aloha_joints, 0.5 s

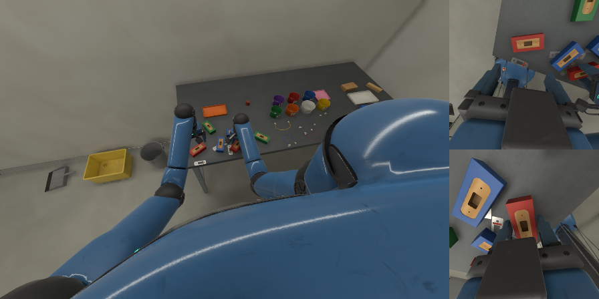R joints 10 11 90 0 -101 48, 500 -292 28, 0 0 -100, -85 -52 0, 55. L joints -30 31 84 0 -115 30, 530 -48 157, 0 0 -100, 0 -100 0, 94. Torso joints 761. Camera 91 -26 819, 45 -19 -87, -40 -92 0
[-0.530, 0.536, 1.465, 0.000, -2.001, 0.530, 1.00, 0.178, 0.196, 1.570, -0.002, -1.764, 0.842, 0.59, 0.761]

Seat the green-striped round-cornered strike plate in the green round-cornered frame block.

[-0.530, 0.537, 1.464, 0.000, -2.001, 0.530, 1.00, 0.178, 0.198, 1.566, -0.002, -1.762, 0.842, 0.42, 0.761]
